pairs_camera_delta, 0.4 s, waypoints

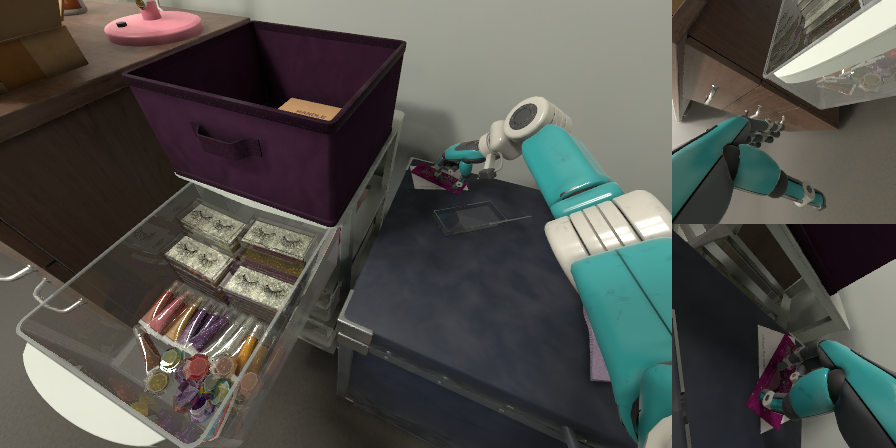R 209 -81 515, -1 64 77, -70 -55 45, 14, tips 9 14 82, 10 48 82, 4 29 48, -7 26 43, -14 26 39. L -340 218 238, 0 66 75, 39 69 -61, 63, tips 10 8 81, 14 -69 82, 3 -70 83, -8 -70 80, -19 -69 68. Camera 347, 0 -66 -75

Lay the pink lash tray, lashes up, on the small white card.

R: position x=+0 y=+1 z=+1 grip=+7 thumb thumb_x=+0 thumb_y=-5 thumb_z=+0 index index_x=+0 index_y=+4 index_z=+0 ring ring_x=+0 ring_y=+0 ring_z=+0 little little_x=+1 little_y=+0 little_z=+1 | L: position x=+0 y=+0 z=+0
